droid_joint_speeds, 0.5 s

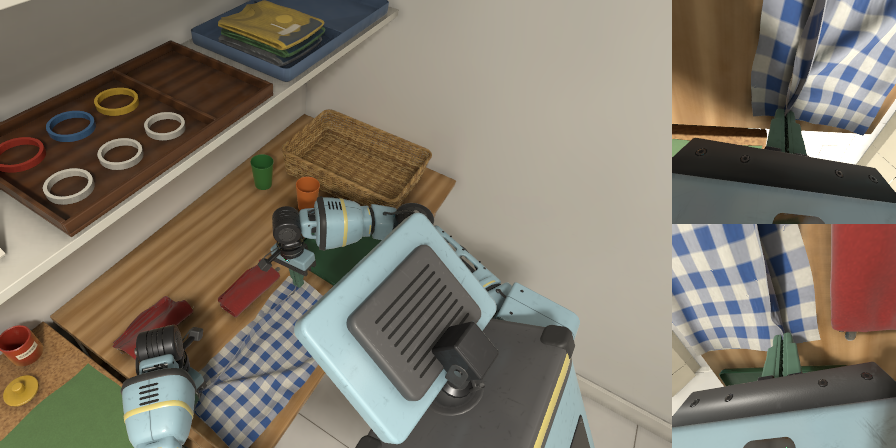R joints 124 26 -90 68 98 -98 -48, 604 -189 832, -18 0 -98, 98 0 -18, 2. L joints 124 29 -90 70 97 -97 -48, 601 204 832, -18 0 -98, -98 0 18, 2. Torso joints 302. Base. Camera 172 386 1867, 34 -58 -74, -82 -56 7

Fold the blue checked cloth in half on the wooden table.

[-0.03, 0.00, 0.00, 0.00, -0.07, 0.10, -0.01, 1.00, -0.03, 0.00, -0.01, 0.00, -0.07, 0.08, 0.00, 0.99, 0.000, 0.000, 0.000, 0.000]
